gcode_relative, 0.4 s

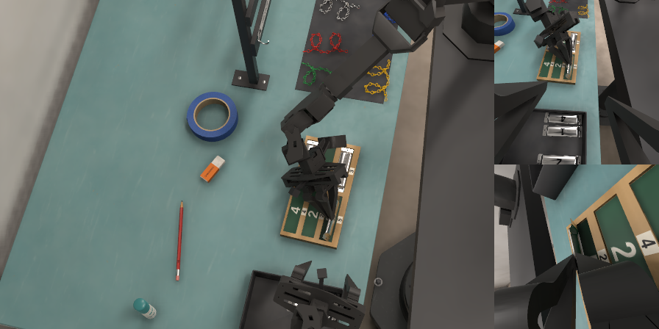R 357 34 857, -47 62 -63, 75 -10 -65, 2. L 344 194 1007, -5 -70 -71, -97 20 -13, 66. Camera 307 484 2296, 15 -34 -93, -98 -16 -10

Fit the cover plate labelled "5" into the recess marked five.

T1 G91 G1 X-1.1 Y-0.1 Z-0.8 A-0.3 B-0.2 C0.2 S28.7
